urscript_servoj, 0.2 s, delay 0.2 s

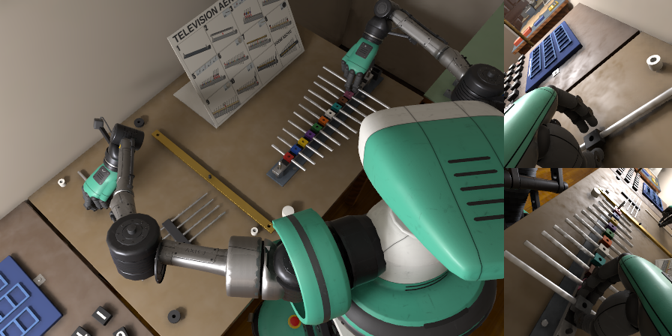R joints 91 31 -79 48 118 -100 -103, 574 -199 868, -3 2 -100, -54 84 3, 13, tips 15 33 124, 23 61 125, 6 60 125, -10 43 56, -22 42 51. L joints 99 68 -106 76 59 -99 128, 475 583 818, -4 10 -99, 44 -89 -11, 27, tips 15 -26 124, 24 -68 126, 7 -68 126, -10 -40 66, -21 -39 59. Torso joints 194. Base. Camera -100 360 1835, 46 -16 -87, -33 -95 0
servoj([1.5915, 0.5463, -1.3801, 0.8439, 2.0529, -1.7418, -1.7970]) # right
rq_move(221) # right
set_thumb([0.015, 0.033, 0.124]) # right
set_index([0.023, 0.061, 0.125]) # right
set_middle([0.006, 0.060, 0.125]) # right
set_ring([-0.010, 0.043, 0.056]) # right
set_little([-0.022, 0.042, 0.051]) # right
servoj([1.7242, 1.1792, -1.8448, 1.3319, 1.0224, -1.7252, 2.2266]) # left
rq_move(183) # left
set_thumb([0.015, -0.026, 0.124]) # left
set_index([0.024, -0.068, 0.126]) # left
set_middle([0.007, -0.068, 0.126]) # left
set_ring([-0.010, -0.040, 0.066]) # left
set_little([-0.021, -0.039, 0.059]) # left
set_torso([0.194])
set_base([0.000, 0.000, 0.0000])

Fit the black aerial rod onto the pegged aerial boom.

servoj([1.5883, 0.5407, -1.3827, 0.8355, 2.0486, -1.7396, -1.8009]) # right
rq_move(220) # right
set_thumb([0.015, 0.032, 0.124]) # right
set_index([0.023, 0.062, 0.125]) # right
set_middle([0.006, 0.061, 0.125]) # right
set_ring([-0.010, 0.043, 0.055]) # right
set_little([-0.021, 0.041, 0.051]) # right
servoj([1.7225, 1.1747, -1.8443, 1.3265, 1.0234, -1.7237, 2.2261]) # left
rq_move(220) # left
set_thumb([0.015, -0.032, 0.124]) # left
set_index([0.024, -0.061, 0.126]) # left
set_middle([0.007, -0.061, 0.126]) # left
set_base([0.000, 0.000, 0.0004])
